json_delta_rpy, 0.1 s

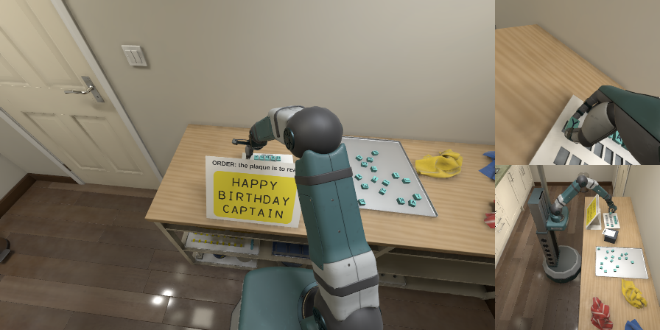R 615 252 55, -24 17 -96, 97 4 -23, 10, tips 15 29 124, 16 64 125, 6 44 63. Base. Camera 16 182 747, 63 7 -77, 12 -99 0

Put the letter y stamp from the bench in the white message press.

{"arm": {"position": {"x": 0.1, "y": 0.8, "z": -3.2}, "grip": 0.00}}
